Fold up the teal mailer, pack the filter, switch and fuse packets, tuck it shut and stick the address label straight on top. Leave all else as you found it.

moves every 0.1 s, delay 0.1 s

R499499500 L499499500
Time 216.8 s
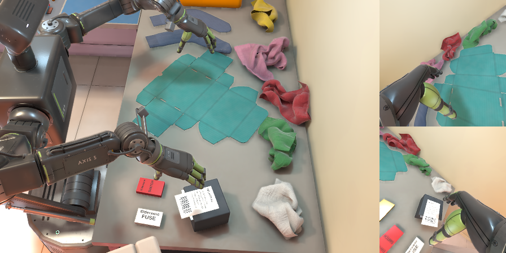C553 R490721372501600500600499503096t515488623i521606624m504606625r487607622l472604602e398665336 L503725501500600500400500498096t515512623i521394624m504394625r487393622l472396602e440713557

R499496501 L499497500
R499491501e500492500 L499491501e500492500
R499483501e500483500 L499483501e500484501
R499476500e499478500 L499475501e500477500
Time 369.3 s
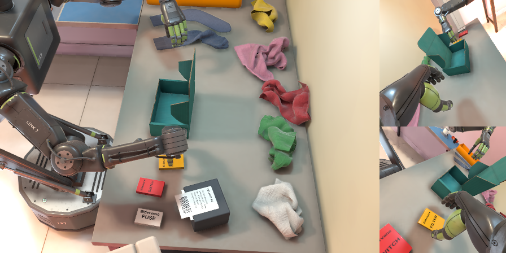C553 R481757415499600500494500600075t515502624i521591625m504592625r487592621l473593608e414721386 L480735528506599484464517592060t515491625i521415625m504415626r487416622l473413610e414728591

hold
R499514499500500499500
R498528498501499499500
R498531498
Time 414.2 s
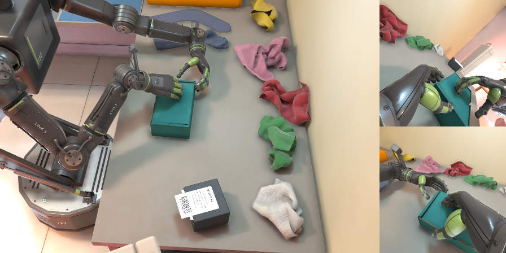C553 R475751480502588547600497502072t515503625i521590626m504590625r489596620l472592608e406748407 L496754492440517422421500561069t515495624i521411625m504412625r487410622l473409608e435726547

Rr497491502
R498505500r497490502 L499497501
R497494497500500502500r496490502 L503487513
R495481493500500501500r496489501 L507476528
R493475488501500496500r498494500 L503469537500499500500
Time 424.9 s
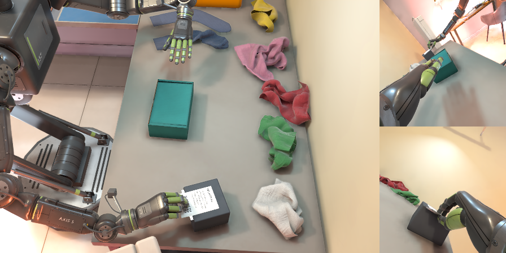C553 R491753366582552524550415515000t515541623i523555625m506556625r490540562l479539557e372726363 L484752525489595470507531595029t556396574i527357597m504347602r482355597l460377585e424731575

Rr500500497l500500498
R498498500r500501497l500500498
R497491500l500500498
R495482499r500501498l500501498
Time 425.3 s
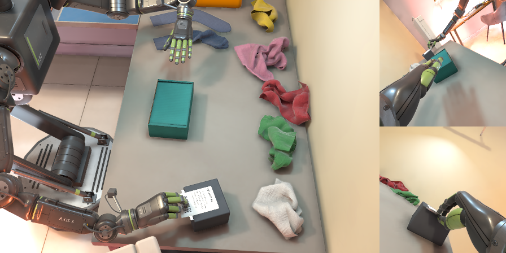C553 R491753366582552524550415515000t515541623i523554625m506555625r490540559l479539554e372726363 L484752525489595470507531595029t556396574i527357597m504347602r482355597l460377585e424731575

R492475498
R489472497
R489471498t501509497m500495498r499501499l500501499
R490473507500497500500
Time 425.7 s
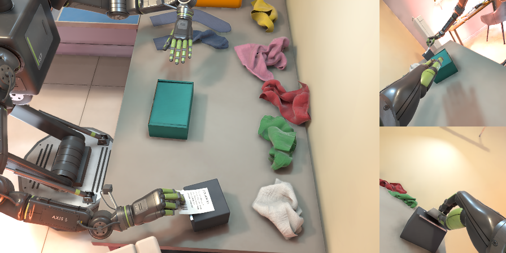C553 R489745365582553524551415515000t515541623i523553625m506552624r490541557l479540552e368721360 L484752525489595470507531595029t556396574i527357597m504347602r482355597l460377585e424731575

R490477521500493501500
R491481534499488501500t501510497r500501499l500501499
R492485543498485501500
R493488548498484502500
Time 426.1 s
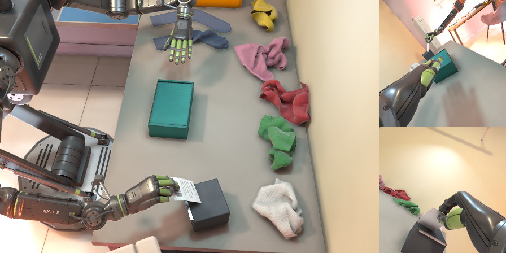C553 R485735375577554533549416522000t515542623i523553625m506552625r490542556l478542551e365711356 L484752525489595470507531595029t556396574i527357597m504347602r482355597l460377585e424731575

R493489549499484502500
R493488548499484502500
R493488548499483502500
R494488548499483501500
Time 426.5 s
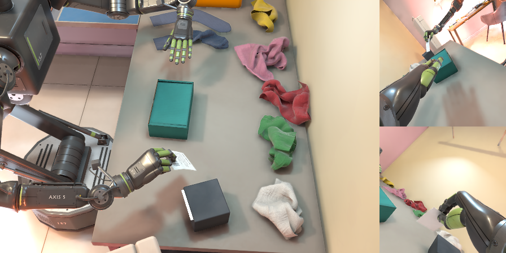C553 R482731393568557547546418534000t515542624i523553625m506553625r490542556l478542551e367709356 L484752525489595470507531595029t556396574i527357597m504347602r482355597l460377585e424731575

R494489549499484501500
R494489549498484502500
R494489549498484502500
R496492549499484501500
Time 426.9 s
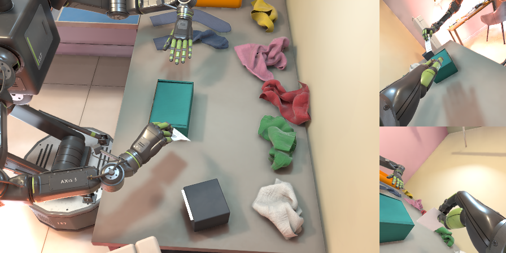C553 R479727415553560560538420546000t515542624i523553625m506553625r490542556l478542551e375710357 L484752525489595470507531595029t556396574i527357597m504347602r482355597l460377585e424731575

R498496550499483501500
R500500550499483501500
R503504549499484501500
R504507549498484500500
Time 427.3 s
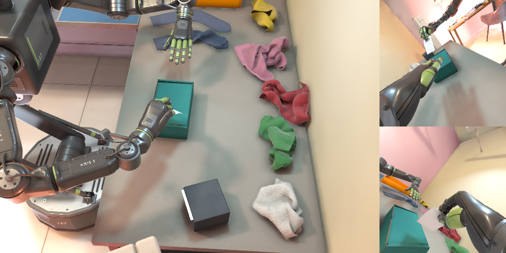C553 R478726436535562570527421555000t515542624i523553625m506553625r490542556l478542551e388713362 L484752525489595470507531595029t556396574i527357597m504347602r482355597l460377585e424731575

R505508549498484500500
R505508549499484500500
R505508549499484500500
R503506538499488500500t500510496i499493498r500501500
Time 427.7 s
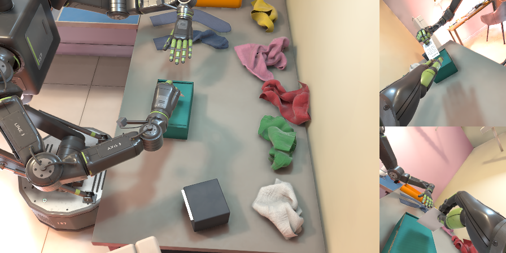C553 R480730457517563575514423562000t515542624i523553625m506553625r490542556l478542551e404717374 L484752525489595470507531595029t556396574i527357597m504347602r482355597l460377585e424731575

R500502519499494500500
hold
hold
R499499499
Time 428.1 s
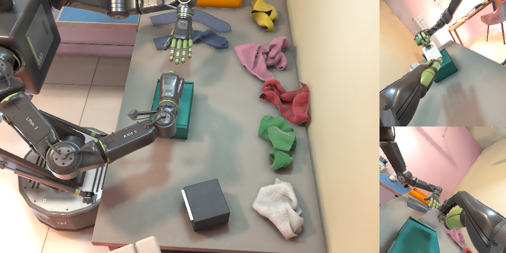C553 R481732468508564576506423564000t515541624i524552625m506553625r490543556l478542551e412718381 L484752526489595470507531595029t556396574i527357597m504347602r482355597l460377585e424732575

hold
hold
R500500499
hold
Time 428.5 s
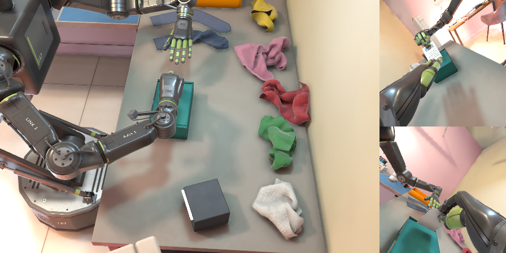C553 R481732467508564576507423564000t515541624i524552625m506553625r490543556l478542551e412718381 L484752526489595470507531595029t556396574i527357597m504347602r482355597l460377585e424731575

hold
hold
R498508497
R498517492 L499500497
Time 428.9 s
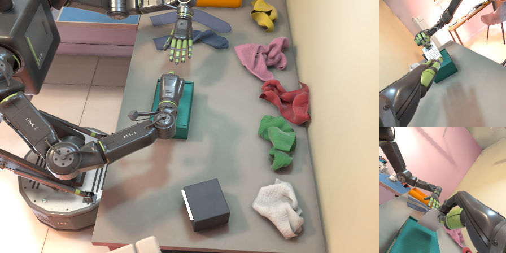C553 R481732467509564576506423564000t515541624i524552625m506553625r490543556l478542551e412718381 L484752525489595470507531595029t556396574i527357597m504347602r482355597l460377585e424731575

R498520487500501500500 L497504482
R498517485 L495508466
R497518485 L494510459
R498519486 L495510459
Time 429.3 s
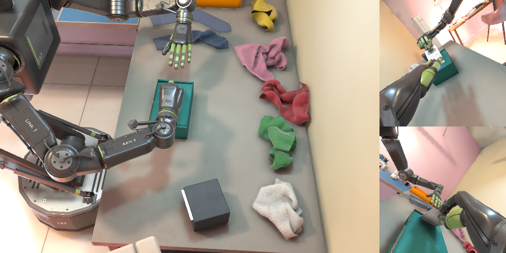C553 R480740463509564576507423564000t515541624i524552625m506553625r490543556l478542551e410721381 L483754518489595470507531595029t556396574i527357597m504347602r482355597l460377585e424734572

R498521489 L496512465
R498520492 L496515473
R498512496 L497516485
R499503500 L498515493
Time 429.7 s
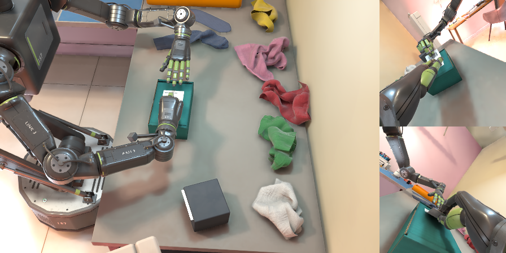C553 R480749457509564576507423564000t515541624i524552625m506553625r490543556l478542551e408725381 L481761502488595470507531595029t556396574i527357597m504347602r482355597l460377585e424738563

L499515497
L499515497
L499509498
Lm500501502
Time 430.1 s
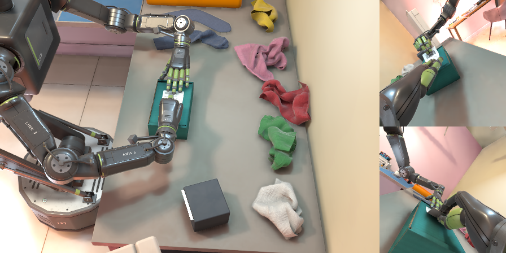C553 R480750457509564576507423564000t515541624i524552625m506553625r490543556l478542551e408725381 L481767500489595470507531595030t556396574i527357597m504346600r482354595l460377585e423740562

Lm500501502
Lm500502503
Rt500508497i499496498m500497499 Lm500503504
Rt500503499i500499499m500499499 Lr499502503l501501501
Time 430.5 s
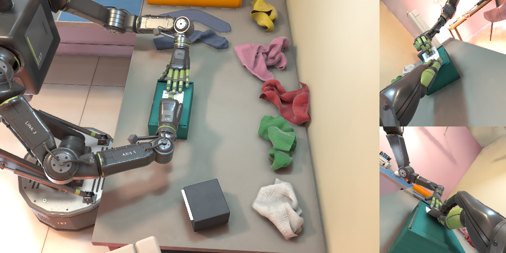C553 R480750457509564576507423564000t515541624i524552625m506553625r490543556l478542551e408725381 L482767500489594468507532594031t556396574i527357597m504345600r483353595l460377585e423740562

Rt500499500i500501500m500501500 Lm500503503
R499499500t500497500i500503500m500503500 Lm500504504r499503504
Rt500495500i500505500m500505500 Lr500504505l500501501
Rt500487500i500512500m500511500r500498503l501498503 L498502501m500504505l500501502
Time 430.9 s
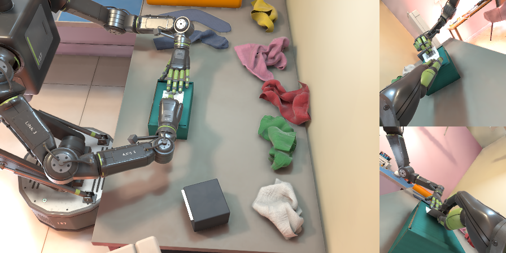C553 R480750457509564576507423564000t515539624i524554625m506555625r490543556l478542551e408725381 L482767500489594468507533594030t556396574i527357597m505345600r482353595l460377585e423740562

Rt500486500r500497504l500499503
Rt500487500r500498507l501498506 Ll500500501
Rt501491500l500499504 Lr499503504l500501501
Rt501493501r500499503 Ll500502502
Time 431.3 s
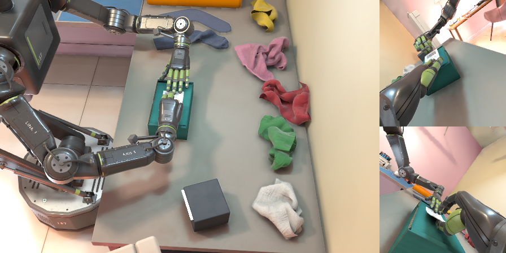C553 R480750457509564576507423564023t515527623i524565625m506565625r490540562l478540556e408725381 L481767500489594468507533594030t556396574i527357597m505345601r482354596l460377586e422740562

R499499499500500500500r500500502l500500502
Rr500500502 Lr500505505l500501500
Rt501496501r500500502 Lm500504505l500500499
Rl501500501
Rt501497501r500500501 Lm500505505r500505505l500501501
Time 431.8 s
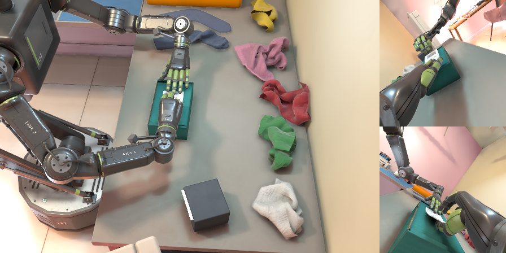C553 R480749457509564576507423564025t515525624i524565625m506565625r490540565l478540558e408725381 L481767500490594468507533594030t556396574i527357597m504346601r482354596l460378585e422740562

Rt500497502 Lm500506505l500499500
Rt500494502i500503501m500503501l500500501 Lm500505505
R499499495t500493501m500503500 Lr500505505
R499499486t500492501i500502500 Lm500505505r500505506
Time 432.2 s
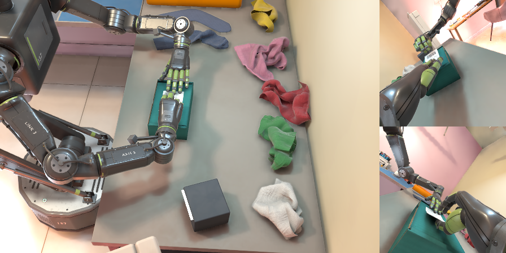C553 R480749457509564576507423564024t515527625i524566625m506566625r490540566l479540559e408725381 L481767500489594468507533594030t556396574i527357597m504347601r482355596l460377585e423740562

R499498479499503500500m500501500 Lr500506506
R498496476497507501500t499492501
R496495478495510501500 Lm500506506
R496494481494511501500t499494500 Lm500504505r500506507
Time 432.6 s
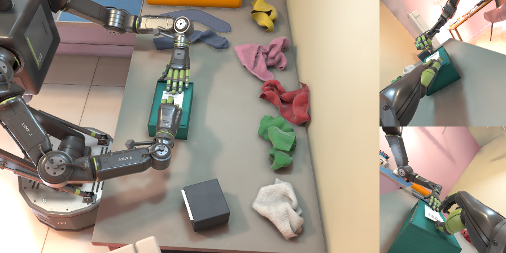C553 R479748448513566574512425565030t516523625i524568625m506568625r490540566l479539560e402722374 L481767500489594468508533594029t556396574i527357597m504347601r482355597l460377585e423740562

R497495483494513501500t499496500 Lr500505506
R500496483494516502500t499497500 Lm500504505r501506507
R501502485494517502500t499498500
R501509490495516502500t500504499
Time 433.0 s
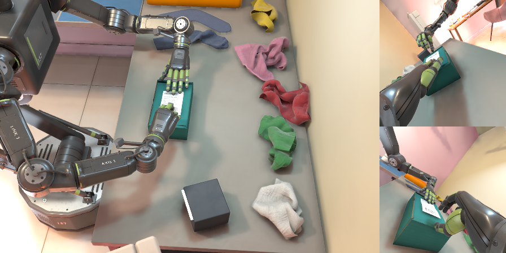C553 R479747441524572565525431568034t515519625i524568625m506568625r490540566l479539560e395718368 L481767500489594468508533594030t556396574i527357597m504346602r482355597l460377585e423740562

R501515498497513501500t500506499 L498503495
R501516506498508501500 L497504484m499505505r500506506
R501511508499504500500t500503500 L496504476
R500505506t501502500 L496504472
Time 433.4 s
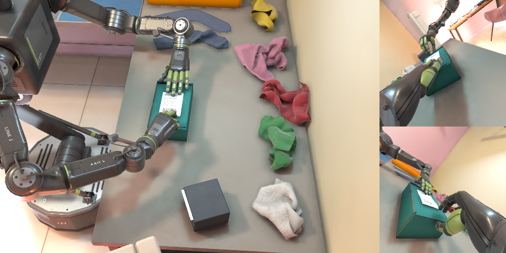C553 R480753439534576555540435565030t514523624i524568625m506568625r490540566l479539560e390717365 L481767497490594467507533594029t556396574i527357597m505347603r483356598l460377585e423741560

L496504471
Rt503504500 L496504472
Rt504504500 L495505472r499504505
L495505472e505497485
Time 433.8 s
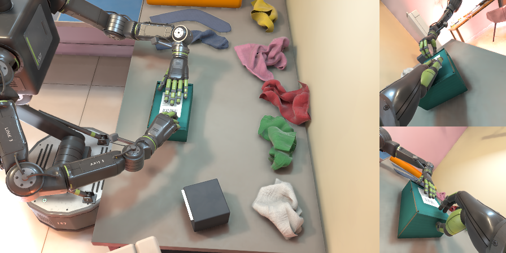C553 R480755439535576554541436565030t513523624i524568625m506568625r490540566l479539560e390718365 L480766485490594467507534594029t556396574i527357597m504348603r483356598l460377585e424742554

Rt505505500 L496504480r499504505
L498504492r499504504
Rt505505500 Lm500503504r500505505
Rt505505500
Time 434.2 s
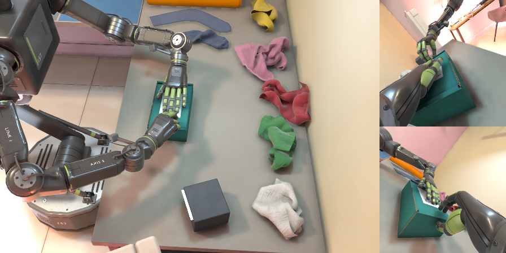C553 R480755439535577554541436565029t514524624i524568625m506568625r490540566l479539560e390718365 L479767476490594467507534594029t556396574i527357597m504348603r482355598l460377585e425741550

L498504500r500504504
Lm500503503r499504504
R499499501500500500500t504505499
hold
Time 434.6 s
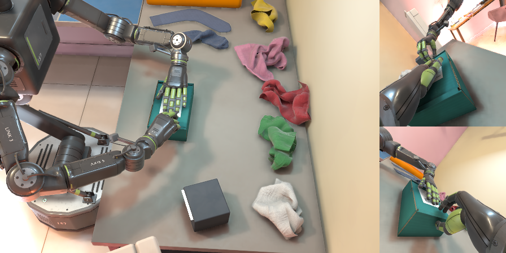C553 R480755439535577554541436565028t515525625i524568625m506568625r490540566l479539560e390718365 L479767476490594467507534594029t556396574i527357597m504347603r482356598l460377585e425741550

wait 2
R499499501500500500500 Lr499504504
Rt503503500
Lm499502503
Rt502502500
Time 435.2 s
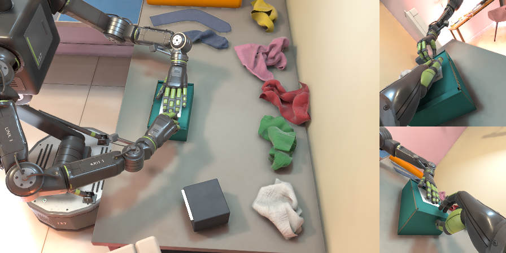C553 R481755438536577553541436565026t516527624i524568625m506568625r490540566l479539560e390718365 L479767476490594467507533594029t556396574i527357597m504347602r482355597l460377585e425741550

Rt502497500i500504500m500504500 L498501502
Rt501483500i500516500m500516500 L498486507m500502502
R498497500t501480499 L497469515m500503503
R492488491t499485499 L496465530m501500500r500501501
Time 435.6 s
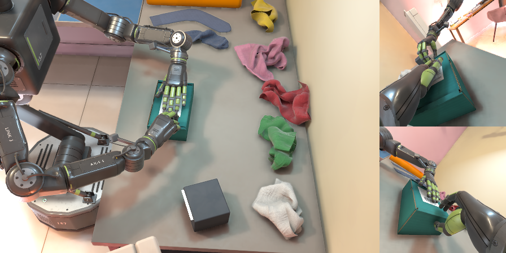C553 R481755438535577553541436565046t517517625i524578625m506578626r490540566l479539560e390718365 L479763478489594469507532595029t556396574i527357597m504348604r482358601l460377585e425741551

R485477481500502501500t498495500 L494474544m500498498r501497497
R479469478499506502500t498500500 L493481550
R476465480498509502500i500501500 L493483550r501497497
R476464481497509502500 L493484550m500499498
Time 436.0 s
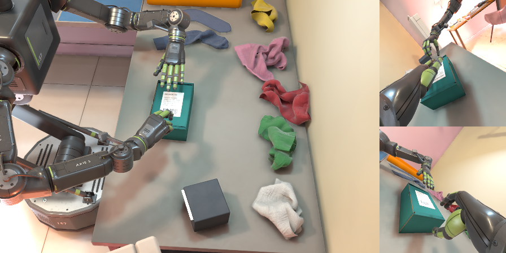C553 R474745431537578551546437563061t516508624i524584625m506584625r490540566l479539560e383711360 L477753496489595470507531595030t556396574i527357597m504347603r482356598l460377585e424739562

R476464481497509502500 L493484551
R476465482498509502500 L493484551m500500499
R477466483498509502500 L493483550
R485477489499506501500 L493483550
